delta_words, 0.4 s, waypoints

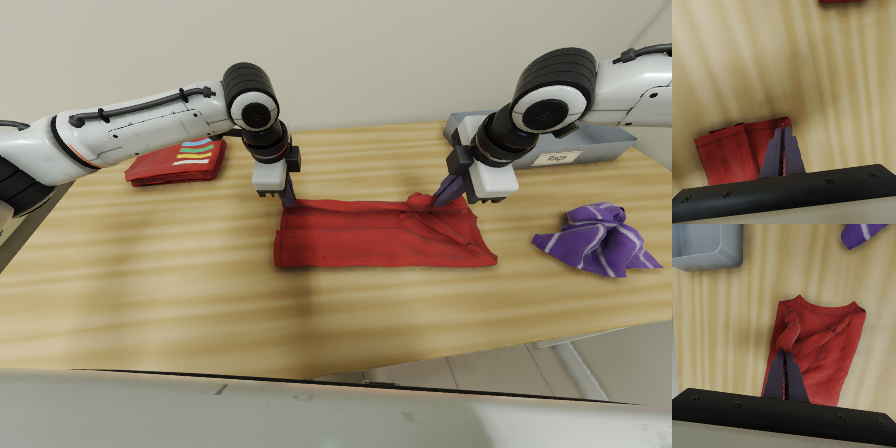R 222 353 335, -1 95 31, 5 31 -95, 4. L -108 387 367, 0 97 23, 0 -23 97, 4. Base. Head 3 53. Camera 436, 0 80 61, 100 0 0

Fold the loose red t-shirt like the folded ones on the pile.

R right 1 down 26 near 25 tipaway 1 close 3 L left 1 down 13 near 12 tipaway 3 ccw 1 open 2 B500500500 E500499
